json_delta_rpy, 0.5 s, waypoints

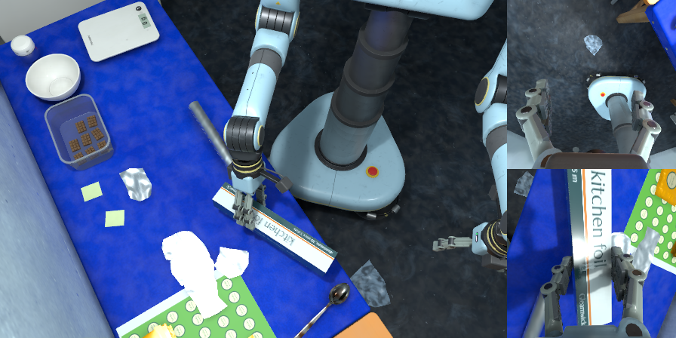R 484 -216 91, 41 18 -89, 88 -33 34, 56. L 493 241 174, -4 0 -100, 0 -100 0, 104. Camera 795 -134 1070, -39 -10 -91, -24 97 -1

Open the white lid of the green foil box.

{"right": {"position": {"x": -8.1, "y": 51.2, "z": -31.8}, "rotation": {"roll": 0.2, "pitch": 0.2, "yaw": 3.5}, "grip": 0.44}, "left": {"position": {"x": -0.3, "y": -0.1, "z": -0.2}}}
